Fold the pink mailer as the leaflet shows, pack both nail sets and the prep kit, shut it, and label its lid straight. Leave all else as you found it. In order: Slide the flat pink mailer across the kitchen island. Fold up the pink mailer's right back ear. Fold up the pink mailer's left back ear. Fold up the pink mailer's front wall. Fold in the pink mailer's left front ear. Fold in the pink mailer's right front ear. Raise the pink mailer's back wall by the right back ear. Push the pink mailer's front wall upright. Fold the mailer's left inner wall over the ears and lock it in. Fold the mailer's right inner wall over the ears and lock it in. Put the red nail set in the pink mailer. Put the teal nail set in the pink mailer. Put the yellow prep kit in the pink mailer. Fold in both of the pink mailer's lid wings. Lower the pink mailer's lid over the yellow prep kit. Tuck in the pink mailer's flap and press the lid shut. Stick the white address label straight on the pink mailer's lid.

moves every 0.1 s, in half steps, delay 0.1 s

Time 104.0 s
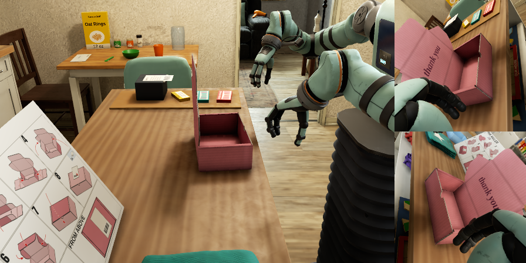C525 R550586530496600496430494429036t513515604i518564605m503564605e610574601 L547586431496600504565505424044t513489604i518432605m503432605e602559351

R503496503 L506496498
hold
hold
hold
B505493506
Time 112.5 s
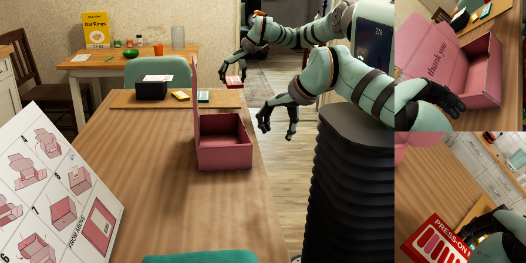C525 R530593560500600501400500496051t513509605i518572606m503573605e599570617 L543586437496600504571505430044t513489604i518432605m503432605e604559362

R484482396498480501500e410516442
R484484396500482500500e415512437
R484486398499484498500e419510431
R486490397498490501500e426510425
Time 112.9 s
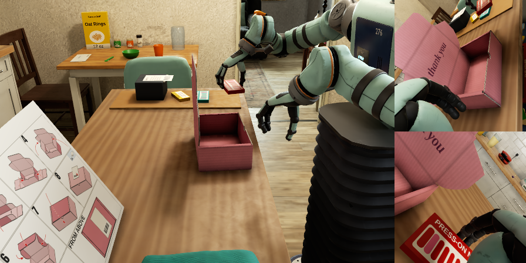C525 R526590535500600501402500479051t513509605i518572606m503573605e575573600 L543586437496600503571505430044t513489604i518432605m503432605e605559362

R486496397e430510419
R487498399498502501500e437508413
R489502399498506501500e446506408
R491506398498506501500e455504405
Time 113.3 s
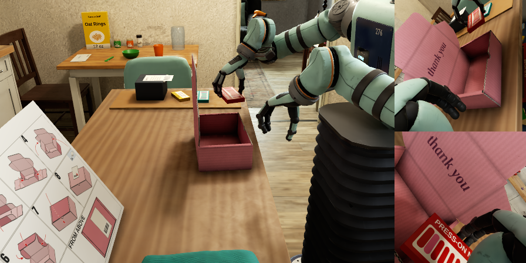C525 R523590515500600501403501477051t513509605i518572606m503573605e564574586 L543586437496600504571505430044t513489604i518432605m503432605e605559362

R493510399498504501500e464506406
R496516403e475508407
R501518410
R501512445
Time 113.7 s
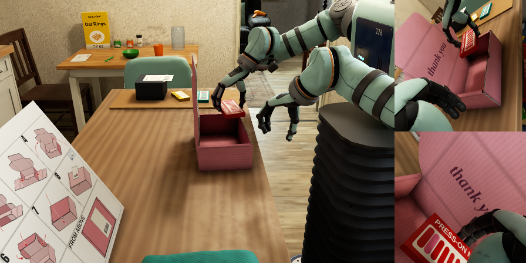C525 R521593492501600501402501481051t513509605i518572606m503573605e556575565 L543586437496600504571505430044t513489604i518432605m503432605e605559362

hold
R503498503
hold
R497502503500502500500
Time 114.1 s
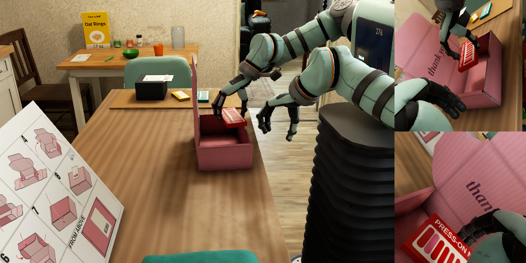C525 R522594485500600500402500481051t513509605i518572606m503573605e555576559 L543586437496600504571505430044t513489604i518432605m503432605e605559362

R475528502500508500500
R456554501500514500500
R467570502
R490574503t500515498
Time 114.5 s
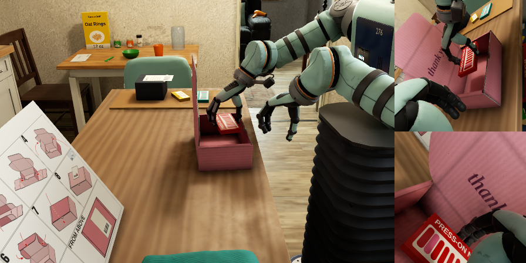C525 R516601484501600500401501486051t513509605i518572606m503573605e556578558 L543586437496600504571505430044t513489604i518432605m503432605e605559362

R501564504499500503500
R503552503
R503536503
R503520501
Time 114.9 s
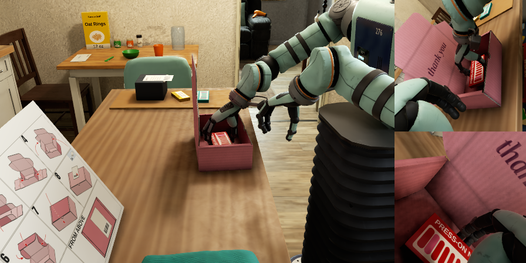C525 R515616485500600500401500487051t512509604i518572606m503573606e559583559 L543586437496600504571505430044t513489604i518432605m503432605e605559362

R501508502t501513499i500491499
Rt501510500i500493500m500497500
R503498503t500503500i500498500m500499500
Rt500499500i500501500m500501500
Ri500501500m500501500
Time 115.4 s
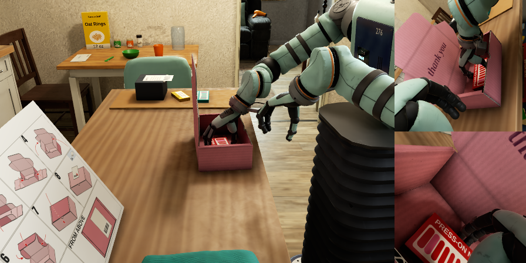C525 R515619485500600500401500487053t512508605i518573606m503574606e560584559 L543586437496600504571505430044t513489604i518432605m503432605e605559362

Rt500498500i500502500m500502500
Rt500498500i500502500m500503500
Rt500497500i500503500m500503500
Rt500496500i500502500m500501500
Rt500495500i500502500m500501500
Rt501495500i500502500m500502500
hold
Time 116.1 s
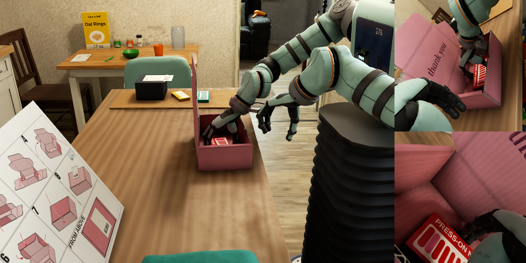C525 R515619485500600500401500487064t512501605i518578606m503578606e560584559 L543586437496600504571505430044t513489604i518432605m503432605e605559362

hold
R501492502i500501500
R503474501i500501500
R505452503e487484498
R509428503e482476497
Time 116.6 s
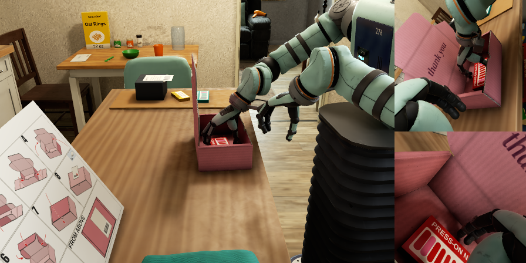C525 R515615485500600500401500487067t513499605i518579606m503579606e560584559 L543586437496600504571505430044t513489604i518432605m503432605e605559362

R512412505e482472495
R515414520e485474505
R519426540e489478525
R517448568500502500500
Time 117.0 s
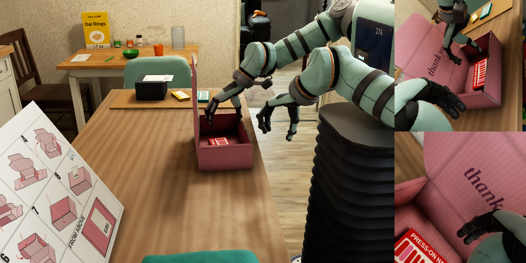C525 R517598487500600500401500487067t513499605i518579606m503579606e556579559 L543586437496600504571505430044t513489604i518432605m503432605e605559362

R514468592
R506486605501504497500
R498496608501504497500
R492502607502506499500
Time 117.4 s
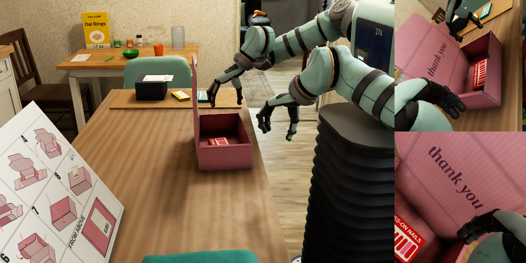C525 R519592507500600500401500489067t513499605i518579606m503579606e559576575 L543586437496600504571505430044t513489604i518432605m503432605e605559362

R489504604500506500500
R487504605500506500500
R487504605502506499500e555496567
R487504605502506499500e557496560
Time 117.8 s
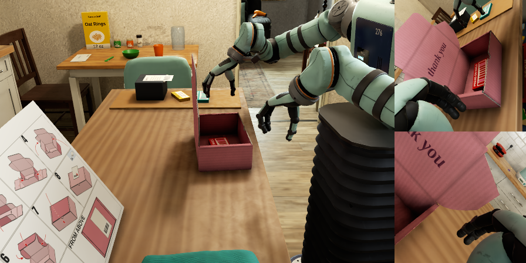C525 R516593530500600500400500493067t513499605i518579606m503579606e569575593 L543586437496600504571505430044t513489604i518432605m503432605e605559362

R489504604500506500500e555492556
R489504604500506500500e556488551
R487504605503506501500
R487504605503506501500
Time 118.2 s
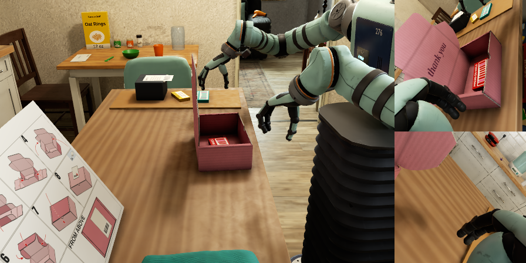C525 R512595556500600500400500498067t513499605i518579606m503579606e585572609 L543586437496600504571505430044t513489604i518432605m503432605e605559362

R487504605500506500500m500501500
R489504604500506500500
R488504602503508501500e536492520
R486502603503508501500e530496516
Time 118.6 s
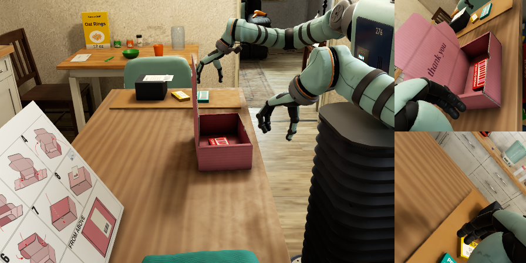C525 R509597579500600500400500503067t513499605i518579606m503580606e595569615 L543586437496600504571505430044t513489604i518432605m503432605e605559362

R488502596500506500500
R495500558
R500498519
hold
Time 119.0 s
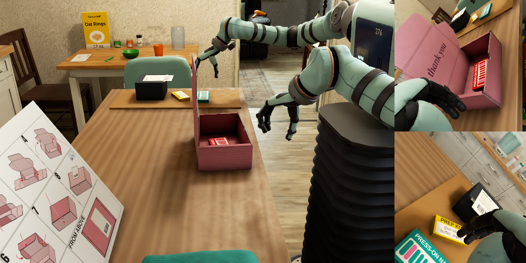C525 R507597593500600499400500505068t513499605i518579606m503580606e598568617 L543586437496600504571505430044t513489604i518432605m503432605e605559362

hold
R491540497
R478580497
R482576497
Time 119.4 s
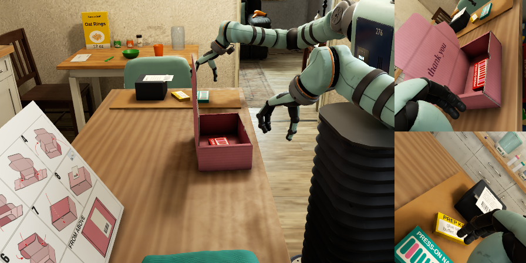C525 R505604592500600500400500505068t513499605i518579606m503580606e598570616 L543586437496600504571505430044t513489604i518432605m503432605e605559362

R493556498t500501500
R499540498t499500500m500499500
R502528499t500499500
R502514499t500499500
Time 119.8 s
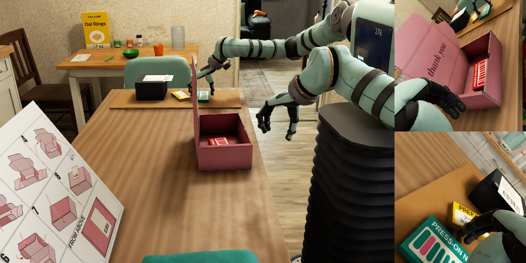C525 R503616592500600500400500505067t513500605i518579606m503580606e597577612 L543586437496600504571505430044t513489604i518432605m503432605e605559362

hold
R502498499
R502498499500502500500t500503500i500498500m500498500
Ri500499500m500499499
Rt500508501i500496501m500498500
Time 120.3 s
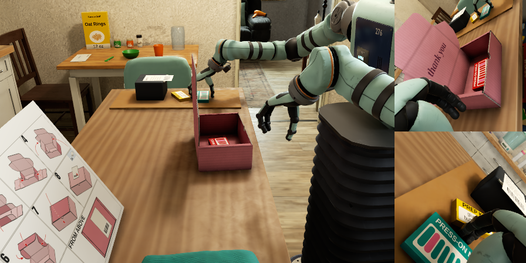C525 R503617592500600500400500506067t513499605i518579606m503579606e597578612 L543586437496600504571505430044t513489604i518432605m503432605e605559362

Rt500501500i499500500m501500500
Rt500504500i500497500m500498500
Rt500499499i500501499m500498500
Rt500501500i500498500m500497500
R502496499t500503500
Rt500502500m500498500
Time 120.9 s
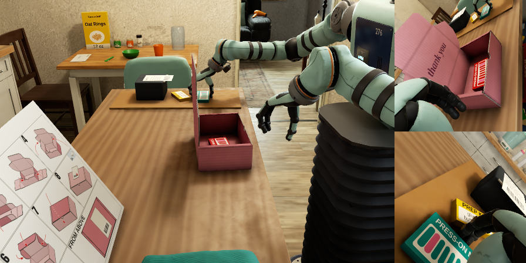C525 R503617592500600500400500506056t513506605i518575606m503575605e597578612 L543586437496600504571505430044t513489604i518432605m503432605e605559362

Rt500502500i500497500m500497500
Rm500497500
Ri500497500
Rt500504500i500500499m500499500
Rt500510500i500497500m500498500
Rt501515499i500494500m500496499
hold
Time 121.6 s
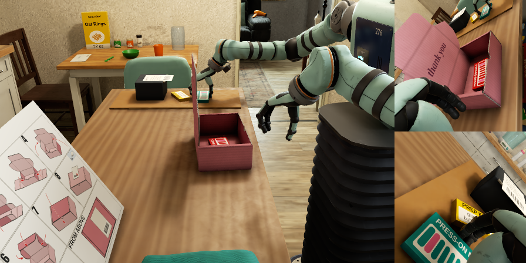C525 R503617592500600500400500506053t513508605i518573605m503573605e597578612 L543586437496600504571505430044t513489604i518432605m503432605e605559362

Rt500513499i500491500m500493499
R500492500
R502484499
R510466499t500514498
R518450498
